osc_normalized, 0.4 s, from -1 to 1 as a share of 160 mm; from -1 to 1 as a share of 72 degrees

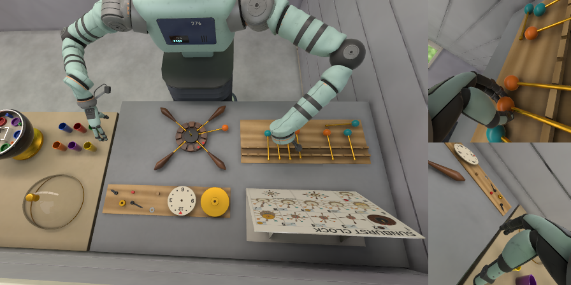R 380 -363 840, 0 -1 -100, 99 11 0, 81, tips 13 -10 103, 18 89 104, 3 90 105. L 355 388 766, 0 1 -100, 85 -53 0, 21, tips 13 -21 104, 21 -55 105, 5 -55 105. Base. Camera 731 146 1619, -35 -7 -93, -4 100 -6

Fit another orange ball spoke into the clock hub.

[0.000, 0.000, 0.000, 0.000, 0.000, 0.000, -1.00, 0.000, 0.000, 0.000, 0.000, 0.000, 0.000, 0.000, 0.000, 0.000, -0.002, -0.011, 0.178, 0.000, 0.000, 0.004, 0.84, 0.000, 0.000, 0.000, 0.000, 0.000, 0.000, 0.000, 0.000, 0.000, 0.000, 0.000, 0.000]
